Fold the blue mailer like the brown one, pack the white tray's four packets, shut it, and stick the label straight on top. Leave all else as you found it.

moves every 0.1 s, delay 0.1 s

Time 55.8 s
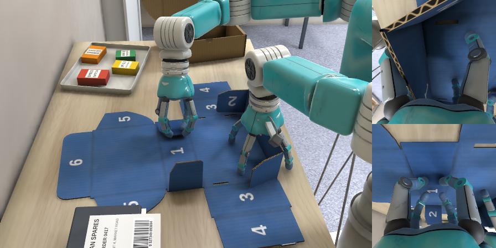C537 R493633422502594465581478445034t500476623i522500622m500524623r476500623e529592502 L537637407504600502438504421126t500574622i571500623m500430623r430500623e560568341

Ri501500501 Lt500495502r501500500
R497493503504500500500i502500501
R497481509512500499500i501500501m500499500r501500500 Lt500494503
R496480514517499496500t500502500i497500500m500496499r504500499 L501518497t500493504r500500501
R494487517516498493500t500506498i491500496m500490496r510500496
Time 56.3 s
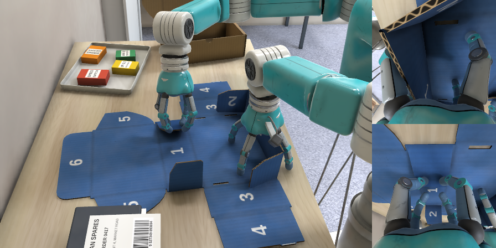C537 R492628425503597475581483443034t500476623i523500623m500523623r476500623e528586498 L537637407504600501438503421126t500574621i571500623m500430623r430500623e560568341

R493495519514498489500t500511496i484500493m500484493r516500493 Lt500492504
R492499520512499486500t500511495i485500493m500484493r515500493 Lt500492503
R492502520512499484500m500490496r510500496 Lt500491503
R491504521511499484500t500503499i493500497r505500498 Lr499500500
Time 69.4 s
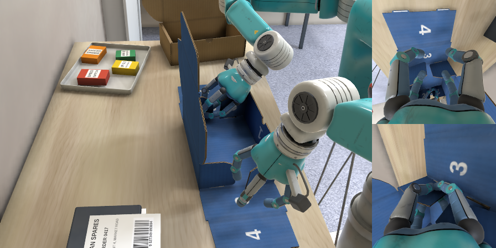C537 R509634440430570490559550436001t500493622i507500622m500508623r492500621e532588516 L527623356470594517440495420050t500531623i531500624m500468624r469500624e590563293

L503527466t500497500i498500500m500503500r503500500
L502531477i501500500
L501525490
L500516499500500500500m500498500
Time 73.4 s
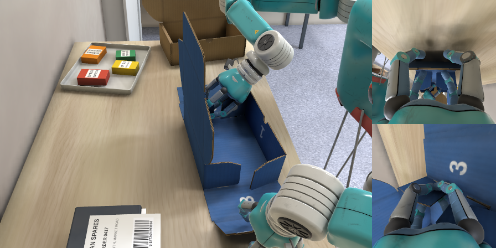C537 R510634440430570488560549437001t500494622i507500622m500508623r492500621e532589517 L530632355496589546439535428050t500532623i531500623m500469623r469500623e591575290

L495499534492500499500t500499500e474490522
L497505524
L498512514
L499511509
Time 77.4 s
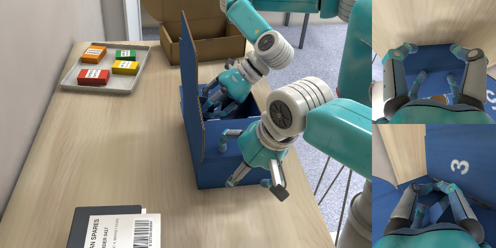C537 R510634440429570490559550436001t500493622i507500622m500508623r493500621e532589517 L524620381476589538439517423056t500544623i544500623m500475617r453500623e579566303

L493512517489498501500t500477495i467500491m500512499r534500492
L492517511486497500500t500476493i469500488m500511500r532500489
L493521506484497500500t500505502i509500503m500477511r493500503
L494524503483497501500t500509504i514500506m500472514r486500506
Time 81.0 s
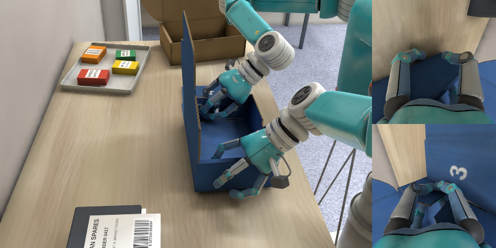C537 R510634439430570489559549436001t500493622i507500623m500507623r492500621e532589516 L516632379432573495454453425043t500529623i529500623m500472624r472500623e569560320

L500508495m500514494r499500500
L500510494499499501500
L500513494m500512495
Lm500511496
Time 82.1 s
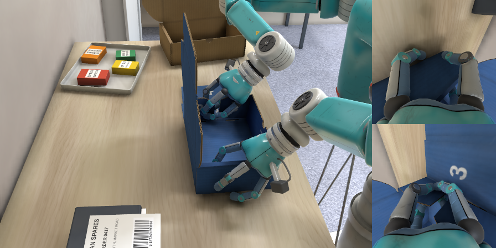C537 R510634439430570489560550437001t500493622i507500623m500507623r492500621e532589515 L516633380433574496453454425040t500529623i529500623m500475622r471500623e569562319

L500518491m500503499e498511498
hold
Lm500502500
Lm500501500
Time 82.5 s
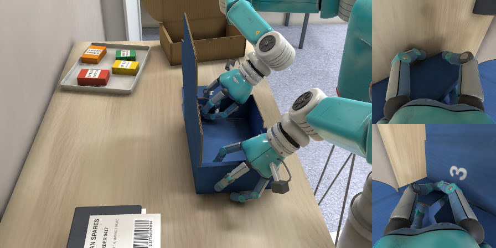C537 R510634439430570489560550437001t500493622i507500623m500507623r492500621e532589515 L517633380433575497453455424041t500529623i529500623m500475622r471500623e569561320

Lm500500501
L499515492
L498506493500501504500m500499500
L497496496502503503500t500496500i496500500m500501500r503500500
L496494497503505503500t500495500m500501500r504500500
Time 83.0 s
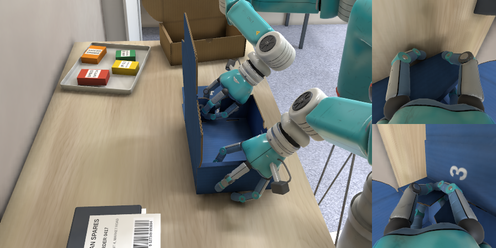C537 R510634439430570489560550437001t500493622i507500623m500507623r492500621e532589515 L517633380434575499451456424042t500528623i528500623m500472623r472500623e570561318

L496495499504505503500t500495500i496500500m500501500
L497497500503503502500t500495500i496500500r504500500
Lt500495500i496500500r504500500
Lt500495500i496500500r504500500
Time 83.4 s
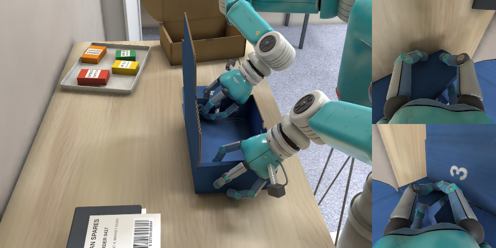C537 R510634439430570489559550437001t500493622i507500623m500507623r492500621e532589515 L516631380433574505449459425036t500521623i523500623m500472623r476500623e571562315

Lt500495500i495500500r499500500
Lt500495500i495500500
Lt500495500i495500500
Lt500495500i495500500
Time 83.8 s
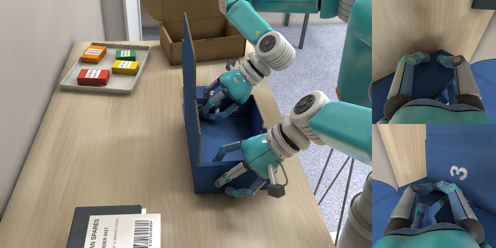C537 R510634439430570489559550437001t500493622i507500623m500507623r492500621e532589515 L516631380433574505449458425030t500515623i518500623m500472623r475500623e571562315

Lt500495500i495500500
Lt500495500i495500500
Lt500495500i495500500
Lt500495500i495500500
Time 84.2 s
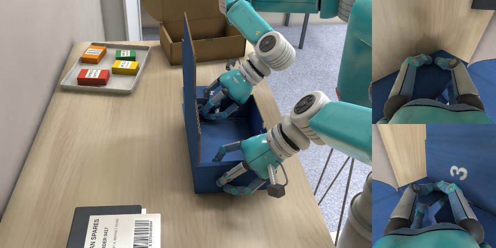C537 R510634439430570489559550437001t500493622i507500623m500507623r492500621e532589515 L516631380433574505449458425024t500509623i512500623m500472623r475500623e571562315

Lt500498500i495500500
Lt500500499i495500500
L500500500500501500500t500501499i494500500m500501500
Li496500499
L499500500500502500500t500488494i485500490m500516494r514500494
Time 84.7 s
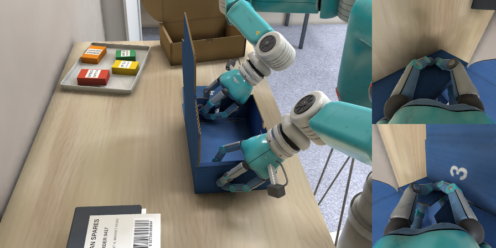C537 R510634439430570489559550437001t500493622i507500623m500507623r492500621e532589515 L516631380433574505449458425024t500510623i508500624m500472624r474500623e571562315

L499501500t500480488i474500479m500529486r527500486e500499501
L499503500t500479486i471500476m500531483r529500484
L500505500500501501500t500482488i473500479m500524487r524500488
L500507500t500484489i476500482m500516492r518500491
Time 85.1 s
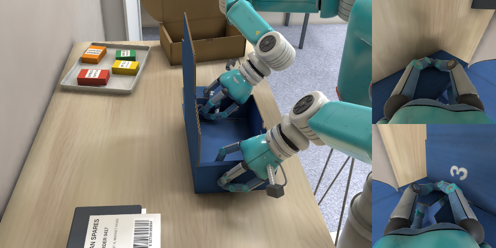C537 R510634439430570490559550437001t500493622i507500623m500507623r492500621e532589515 L515632379432574504449457425011t500506622i507500623m500481621r481500621e571561316

L500509500501501501500t500485490i477500483m501514493r517501492
L500512500501501502500i478501484m501514494r516501492
L500514500501502502500m500516492r518500491
Lt500486491r517500491
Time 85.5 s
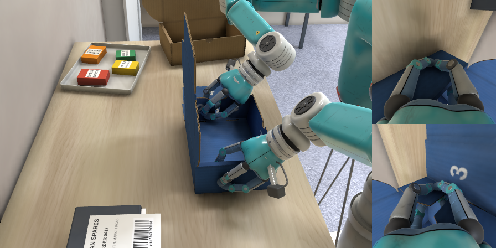C537 R510634439430570490559550437001t500493622i507500623m500507623r492500621e532589515 L515632379431573504450457425011t500506622i507500622m500481621r481500621e571562316

hold
Li479500485
Lm500515492
Lt500487492i481500486m500514493r515500492
L500514499501502503500t500489493i483500488m500512494r513500494
L500514499501502504500t500490494i484500490m500510496r511500495
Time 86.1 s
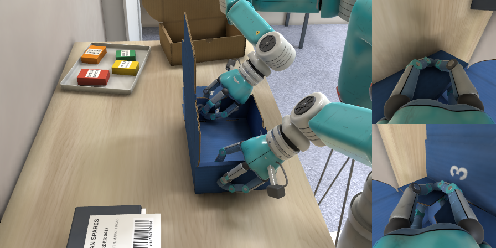C537 R510634439430570489559550437001t500493622i507500623m500507623r492500621e532589515 L515632379431572504450457425011t500506622i507500622m500481621r481500621e571562316

L500514499500502504500i485500491m500509496r510500496
L501514499500503505500t500491495i486500492m500508497r509500496
L501514499500503506500
L500514498500503507500t500491495i487500492m500507497r508500496
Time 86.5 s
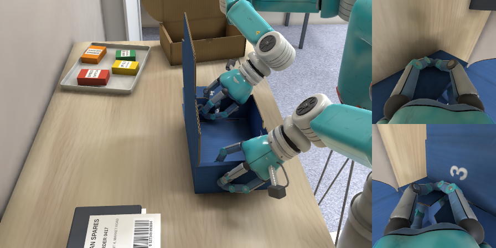C537 R510634439430570489559550437001t500493622i507500623m500507623r492500621e532589515 L515632380430571504451456425012t500506622i507500622m500481621r481500621e571563315

hold
Lt500492495
Lm500506497
hold
R499509503t500516489i475500482m500474481r522500484 Lt500492496i487500493r507500497
R499507502t500506497i491500495m500490495r508500496 L501515498
R499505501500500502500t500499500i501500500m500501500r499500500 L501516498
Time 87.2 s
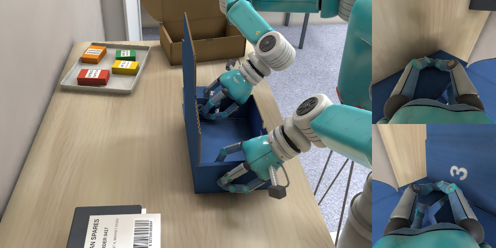C537 R510634439430570490559550437001t500493622i507500623m500508623r492500621e532589515 L515632380430571504451456425013t500507622i507500623m500481621r481500621e571563315

R500503500500500501500t500498500i502500500m500502500r498500500 L501517498
R500501499500500501500t500497500i503500500m500503500r497500500
R500500499500500501500t500496500i504500500m500504500r496500500 L501517498
R500497499500500500500t500488500i513500500m500513499r487500501
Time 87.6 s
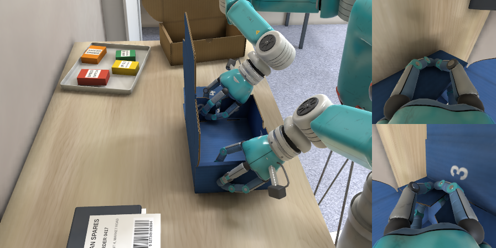C537 R511634439430571489560549437008t500490622i510500623m500511624r489500621e532588515 L515632380429571504451456425013t500507622i507500623m500481621r481500621e571563315

R504481499501502497500t500486500i513500500m500514499r486500501
R508463499502504493500t500494500i505500500m500505499r495500501
R509458500501504489500t500493500i508500500m500508500r492500501
R508463502499502487500t500493501i508500501m500508501r493500501
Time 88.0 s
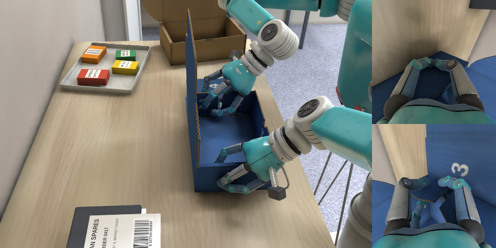C537 R513623439436576493561545435029t500478622i520500623m500521623r479500622e531580514 L515632379429570505451455425013t500507622i506500622m500481620r481500621e571564314

R505475503497500487500i508500500
R502486504496499487500
R500492507495499486500m500502500
R499495510495498486500
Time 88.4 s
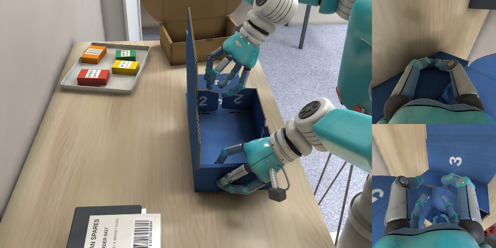C537 R516614441452587489569529433044t500471623i528500623m500528623r472500623e533576519 L515632379428569505451455425013t500507622i506500622m500480620r481500621e571564314

R499498514495498488500
R498502519496498490500
R496508527497499492500
R494513534497499495500
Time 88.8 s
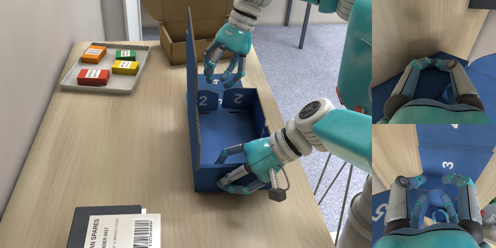C537 R516614448468593481574512434044t500471623i528500623m500529623r472500623e539577531 L515632379428569505451455425013t500507622i506500622m500480620r481500621e571564314

R494516539
R494518542499500499500
R494519542499500499500
R494521540
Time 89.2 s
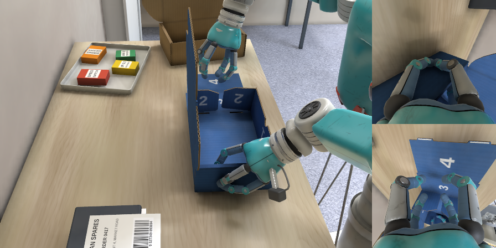C537 R513622467471593478575508434044t500471623i528500623m500529623r472500623e553577547 L515632379428569505451455425013t500507622i506500622m500480620r481500621e571564314

R495527531499500500500
R496531520
R498525509
R499516500e498503500
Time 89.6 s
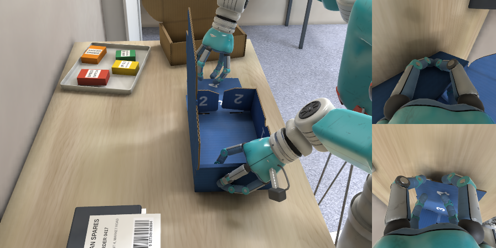C537 R512633477471593477575507434044t500471623i528500623m500529623r472500623e561578553 L515632380428569505451455425013t500507622i506500622m500480620r481500621e571564314

R499507493
R499502489
R500501486
R500501486
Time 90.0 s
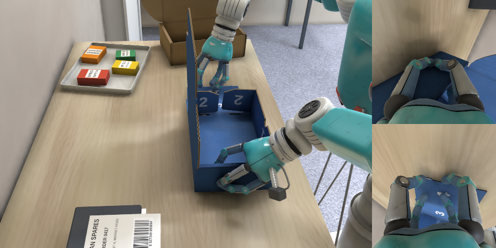C537 R512636474471593477575507434041t500471623i528500622m500525622r472500623e558579551 L515632380428569505452455425013t500507622i506500622m500480620r481500621e571564315

R501502489i501500501m500505502
Ri498500501m500506502
R502503493
Ri496500501m500507503
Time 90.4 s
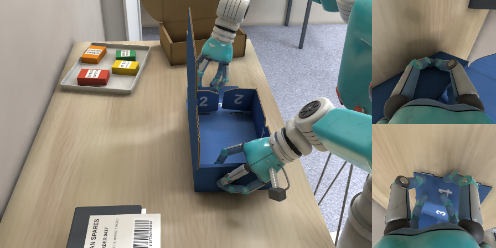C537 R511635473471593479575509434041t500471623i532500623m500526622r472500623e556580550 L515632380428569505451455425013t500507622i506500622m500480620r481500621e571564314

R502502493i495500501
R504497494496502499500i494500500m500508502
R506490494494504499500i493500500
R505484493493503500500m500506501
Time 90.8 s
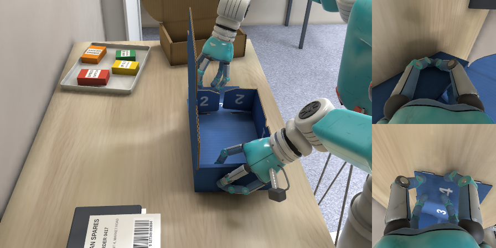C537 R513633473471593476573506432046t500471623i535500625m500530624r472500623e558579551 L515632379428569505451455425013t500507622i506500622m500481620r481500621e571564314

R503480491493501500500i489500498
R504477484493499498500i486500497m500502501
R504476478493499497500i484500496
R503483482i480500494m500501500
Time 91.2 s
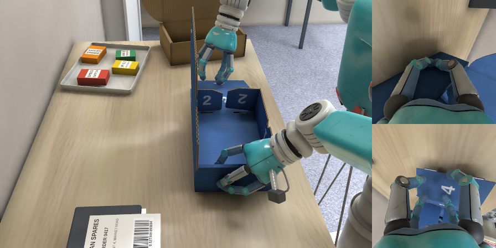C537 R514624469472591469574500433046t500471623i540500626m500531624r472500623e558576552 L515632379428569506450455426013t500507622i506500622m500481620r481500621e572564313

R502493489i477500493
Ri476500492
Ri477500492m500502501
Ri478500492m500501501
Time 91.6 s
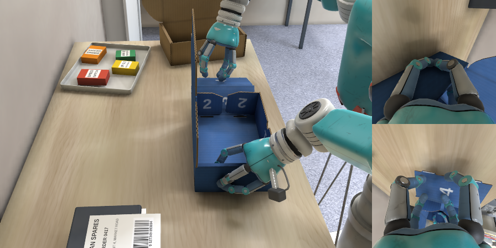C537 R515623467473591467574498433045t500471623i532500624m500530623r472500623e558576551 L515632379428569505451454426012t500507622i506500622m500481620r481500621e571564314

hold
Ri495500499m500499500
Ri509500505
Ri513500506m500498500
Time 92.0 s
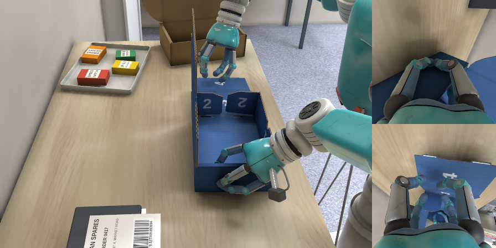C537 R515623466473590467574498432046t500471623i518500620m500530624r472500623e557576551 L515632379428569505451455426012t500507622i506500622m500481620r481500621e571564314

R501501505498500496500t500497500i513500504m500501500r497500500
R505502514495499491500i509500501
R508502520493498488500r497500500
R509503521493498487500
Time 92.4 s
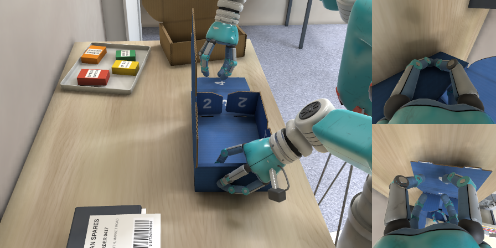C537 R517623471483591461574485434049t500468624i531500623m500531624r469500623e563574555 L515632379428569505451455426012t500507622i506500622m500481620r481500621e571564314

R507505518493499488500
R506509515494499491500m500501499
R504517510497499494500
R501524505499500497500
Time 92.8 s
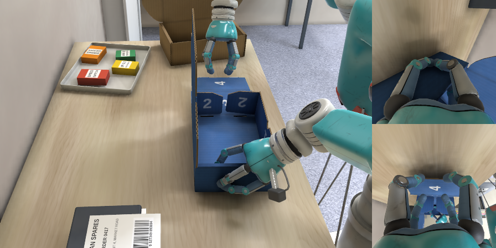C537 R520628478496588453572470437050t500468624i532500623m500531623r468500623e569573558 L515632379428569505451455426012t500507622i506500622m500481620r481500621e571564314

R500521496
R499510488
R499503483
R499501483
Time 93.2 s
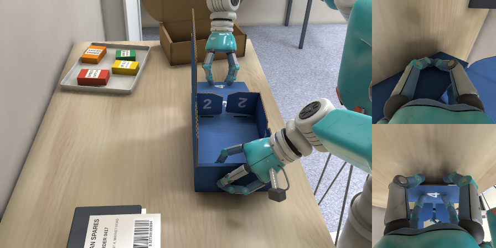C537 R520634474497588453571469437050t500468624i532500623m500532623r468500623e565577556 L515632379428569505451455426012t500507622i506500622m500481620r481500621e571564314

R500494486
R500484488m500500501
R500484492
Rt500501499
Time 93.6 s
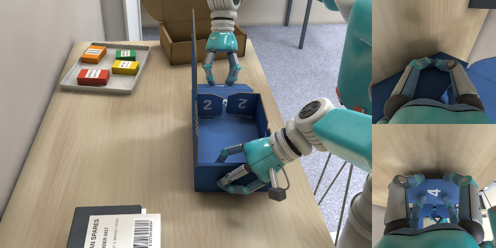C537 R521629470497588453571469437050t500468624i532500623m500531623r468500623e563577555 L515632379428569505451454426012t500507622i506500622m500481620r481500621e571564314

Rm500501501
Rm500501501
R499499498t500499500i501500500m500502501r499500500
R499496501496500500500t500490500i510500500m500512501r490500500
R500491505491500500500t500481500i520500500m500521501r484500500
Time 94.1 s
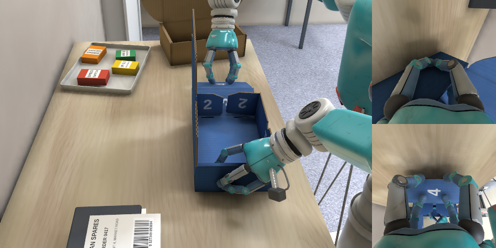C537 R521628470497587451572468438052t500468623i532500623m500533624r467500623e564577555 L515632379428569505451455426012t500507622i506500622m500481620r481500621e571564314

R500492512487500500500t500478500i523500500m500518500
R500498517484499499500t500484499i519500499m500508499
R500503513488500500500t500495499i514500498
R498506505t500503500i499500499
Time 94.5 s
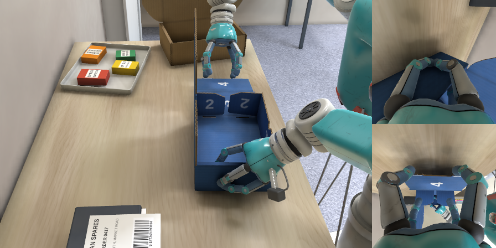C537 R521627476497576435572456446089t500446622i555500623m500549623r453500623e573573560 L515633380428569506450455426012t500507622i506500622m500481620r480500621e571564314

R499508499499500500500t500506501i494500501m500499500
R499510498i492500501
R499507494
R499503488
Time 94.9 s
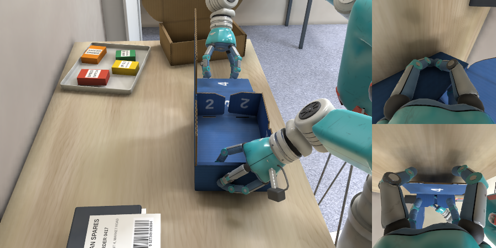C537 R521631475497575434572456446083t500452623i549500623m500548623r453500623e572575560 L515633380428569506450455426012t500507622i506500622m500481620r480500621e571564314

R500501484
R500500484e490504495
R499493487
R499484492
